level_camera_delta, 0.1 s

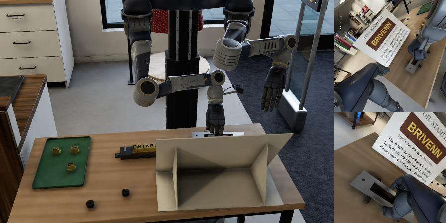R 207 907 1232, 0 100 0, -2 0 -100, 30, tips 15 16 124, 15 78 125, 6 44 67, -9 40 59, -21 40 54. L 403 764 1279, 0 100 0, 43 0 90, 96, tips 15 12 123, 21 -106 124, 4 -106 125, -13 -107 122, -28 -104 102. Base. Camera 927, 0 54 84, 100 1 0

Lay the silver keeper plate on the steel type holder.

R500486500500500500485t501512499i501488499m500500498r500501499l500501499 L500500500
